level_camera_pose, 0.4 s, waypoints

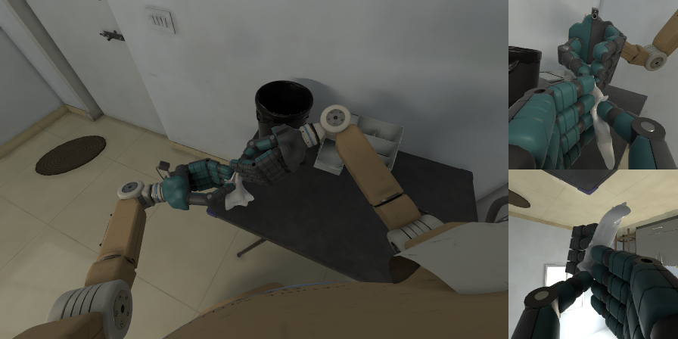R -26 506 374, -88 43 -21, 23 0 -97, 0, tips 0 -13 180, 43 7 184, 14 7 184, -14 7 184, -43 7 184. L -85 560 355, 99 -5 14, 13 -15 -98, 1, tips 0 19 181, 43 -8 185, 14 -8 185, -14 -8 185, -43 -8 185. Camera 1488, 0 81 59, 100 0 0
R493626344412543479523500403000t500500500i500500500m500500500r500500500l500500500 L479640339599495514513485402001t500500500i500500500m500500500r500500500l500500500

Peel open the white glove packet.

R494626344412543479523500403000t500527485i500487494m500487494r500487494l500487494 L478639339599495514513485402000t500470485i500514494m500514494r500514494l500514494
